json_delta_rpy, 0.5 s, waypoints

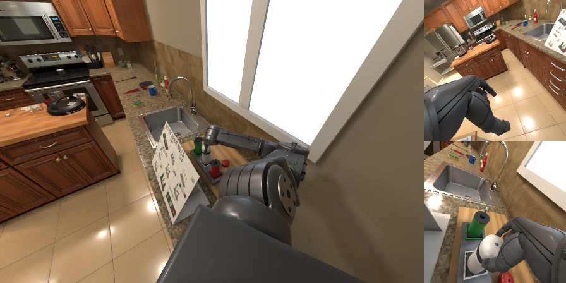R 354 -570 1075, 18 8 -98, 35 -94 -1, 28, tips 13 12 104, 13 67 105, 5 38 52, -9 35 47, -18 35 43. L 426 346 1253, -9 -24 -97, -94 34 0, 37, tips 12 -5 104, 13 -73 106, 5 -37 62, -9 -34 55, -18 -33 50. Base. Head -65 42. Camera 87 -76 1621, 32 -68 -67, -91 -42 0

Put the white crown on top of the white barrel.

{"right": {"position": {"x": 0.2, "y": -0.4, "z": -8.2}, "grip": 0.16, "thumb": {"thumb_x": 1.3, "thumb_y": 22.4, "thumb_z": -4.6}, "index": {"index_x": 2.2, "index_y": -21.7, "index_z": -4.9}, "middle": {"middle_x": 0.0, "middle_y": 0.0, "middle_z": -0.1}, "ring": {"ring_x": -0.1, "ring_y": 0.2, "ring_z": -0.2}, "little": {"little_x": 0.5, "little_y": -0.8, "little_z": 0.6}}, "left": {"position": {"x": 0.1, "y": -0.1, "z": -0.1}, "thumb": {"thumb_x": 0.0, "thumb_y": 0.7, "thumb_z": 0.0}, "index": {"index_x": 0.0, "index_y": -0.7, "index_z": 0.0}, "middle": {"middle_x": -0.8, "middle_y": 0.5, "middle_z": -0.2}, "ring": {"ring_x": 0.0, "ring_y": 0.0, "ring_z": 0.1}, "little": {"little_x": 0.2, "little_y": 0.0, "little_z": 0.0}}, "base": {"forward": 0.1, "left": -0.1, "turn_left": 0.0}}
